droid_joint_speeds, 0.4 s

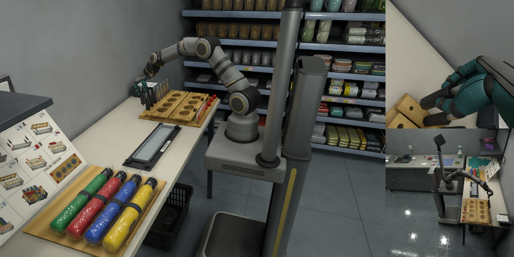R joints 25 40 5 74 18 33 -35, 622 -168 992, 0 0 -100, 100 0 0, 15, tips 13 26 104, 18 54 105, 3 53 105. Torso joints 573. Base. Camera -43 964 1524, 28 -82 -51, -95 -31 -2

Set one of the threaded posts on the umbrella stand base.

[0.00, 0.01, 0.01, 0.01, 0.00, -0.01, 0.00, 0.99, -0.002, -0.003, 0.003, 0.002, 0.003, 0.000, 0.000, 0.000, 0.000, 0.004, 0.000, 0.000, 0.000]
